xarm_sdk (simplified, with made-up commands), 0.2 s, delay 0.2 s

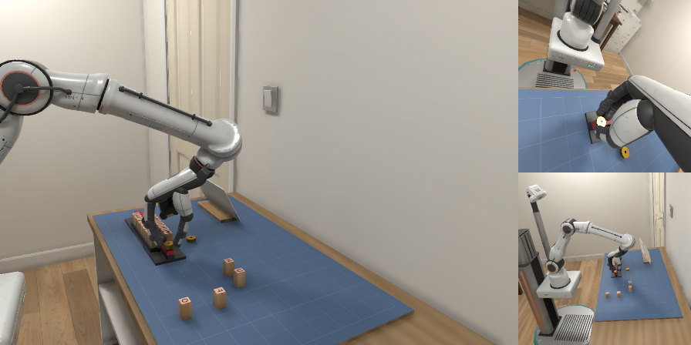R 527 19 68, 0 0 -100, -83 56 0, 21, tips 21 45 176, 34 86 179, 8 89 178, -14 61 80, -31 59 72. Base. Camera 344 -891 489, 41 87 -26, 91 -42 3
arm.set_servo_cartesian([527.2, 19.3, 67.9, 179.8, -0.2, -124.0])
arm.set_gripper_position(134)
arm.move_thumb(21.3, 44.8, 176.3)
arm.move_index(34.1, 86.5, 178.5)
arm.move_middle(8.3, 88.5, 177.9)
arm.move_ring(-14.1, 61.5, 79.7)
arm.move_little(-31.1, 59.3, 72.3)
base.move(0.0, 0.0, 0.0)

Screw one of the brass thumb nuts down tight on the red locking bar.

arm.set_servo_cartesian([527.4, 20.5, 78.3, 179.7, -0.3, -91.9])
arm.set_gripper_position(261)
arm.move_thumb(21.2, 34.7, 176.4)
arm.move_index(34.1, 98.1, 178.6)
arm.move_middle(8.3, 97.9, 177.9)
arm.move_ring(-14.1, 57.8, 89.5)
arm.move_little(-30.0, 55.8, 81.0)
base.move(0.1, 0.0, 0.0)
